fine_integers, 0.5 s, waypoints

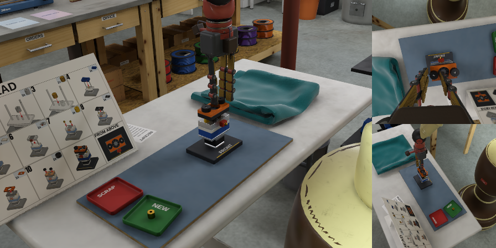R 549 -327 163, 0 0 -100, 21 98 0, 33. Camera 4 551 631, 53 -70 -47, -81 -58 -6
54921,-32713,16307,-3313,-31234,-62,3277

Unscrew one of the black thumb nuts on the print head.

54909,-32710,16301,-3340,-31278,20,1878
